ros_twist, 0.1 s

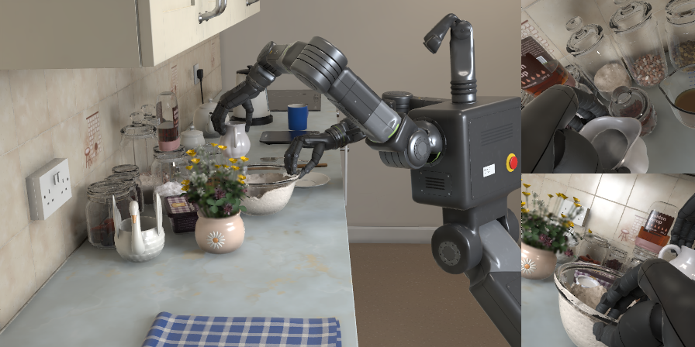R 286 357 1013, -6 64 -77, 41 72 57, 4, tips 16 35 124, 22 55 125, 4 53 125, -13 53 122, -28 62 109. L 472 414 1109, 16 -8 -98, -56 -83 -2, 52, tips 16 -13 124, 21 -78 125, 4 -82 126, -12 -77 122, -28 -76 109. Camera -935 1478 1493, 74 -61 -28, -64 -77 -3

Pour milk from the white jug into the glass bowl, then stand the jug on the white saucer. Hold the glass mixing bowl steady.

right_twist: {linear: {x: 0.000, y: 0.000, z: 0.000}, angular: {x: 0.00, y: 0.00, z: 0.00}}
right_gripper: {position: 0.000}
right_thumb: {thumb_x: 0.000, thumb_y: 0.000, thumb_z: 0.000}
right_index: {index_x: 0.000, index_y: 0.000, index_z: 0.000}
right_middle: {middle_x: 0.000, middle_y: 0.000, middle_z: 0.000}
right_ring: {ring_x: 0.000, ring_y: 0.000, ring_z: 0.000}
right_little: {little_x: 0.000, little_y: 0.000, little_z: 0.000}
left_twist: {linear: {x: -0.213, y: 0.070, z: -0.003}, angular: {x: 0.33, y: 0.44, z: -0.31}}
left_gripper: {position: 0.037}
left_thumb: {thumb_x: 0.000, thumb_y: 0.000, thumb_z: 0.000}
left_index: {index_x: 0.000, index_y: 0.000, index_z: 0.000}
left_middle: {middle_x: 0.000, middle_y: 0.000, middle_z: 0.000}
left_ring: {ring_x: 0.000, ring_y: 0.000, ring_z: 0.000}
left_little: {little_x: 0.000, little_y: 0.000, little_z: 0.000}
